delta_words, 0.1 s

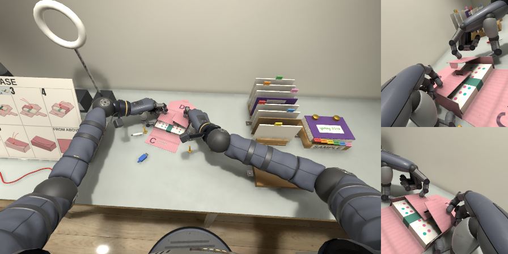R -20 575 435, -42 86 31, -12 -39 91, 36, tips 14 12 112, 15 82 114, 6 44 74, -10 40 66, -21 39 60. L -131 591 477, 48 88 4, -75 43 -50, 35, tips 15 -12 112, 15 -81 113, 6 -44 74, -10 -40 66, -21 -39 59. Base. Camera 1409, 0 81 59, 100 0 0

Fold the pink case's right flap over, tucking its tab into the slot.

R away 1 tipaway 0t501500500i499500500m500500500r500500500l501500500 L right 2 down 4 away 2 tipnear 1 cw 1 tipleft 1 close 13t500491499i501509498m500500498r500500498l501500497 B500500500
